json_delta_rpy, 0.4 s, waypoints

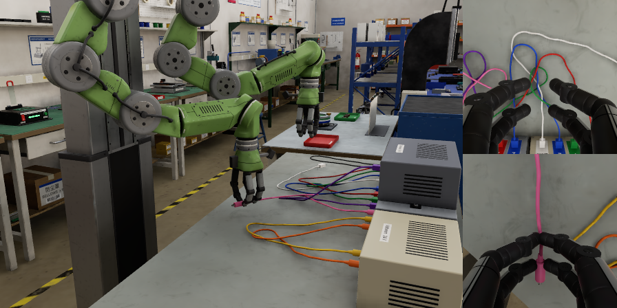R 279 99 53, 1 1 -100, 83 -56 0, 0, tips 18 -5 147, 18 5 146, -18 11 145, -18 -11 145. L 358 439 188, 0 -1 -100, 0 100 -1, 21, tips 18 18 147, 18 -19 147, -18 -19 147, -18 19 146. Base. Camera 719 -964 487, -40 88 -25, 91 41 -2

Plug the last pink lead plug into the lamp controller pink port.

{"right": {"position": {"x": -0.1, "y": 0.2, "z": 127.3}, "rotation": {"roll": -0.6, "pitch": 0.3, "yaw": 5.0}, "thumb": {"thumb_x": 0.0, "thumb_y": 31.8, "thumb_z": -21.5}, "index": {"index_x": 0.0, "index_y": -41.4, "index_z": -32.2}, "middle": {"middle_x": 0.0, "middle_y": -39.8, "middle_z": -28.0}, "ring": {"ring_x": 0.0, "ring_y": 39.0, "ring_z": -27.1}}, "left": {"position": {"x": -0.5, "y": 0.0, "z": 0.3}, "thumb": {"thumb_x": 0.1, "thumb_y": 0.6, "thumb_z": 0.6}, "index": {"index_x": 0.0, "index_y": -0.5, "index_z": 0.2}, "middle": {"middle_x": 0.0, "middle_y": 0.9, "middle_z": -0.3}, "ring": {"ring_x": 0.0, "ring_y": 0.4, "ring_z": 0.7}}}
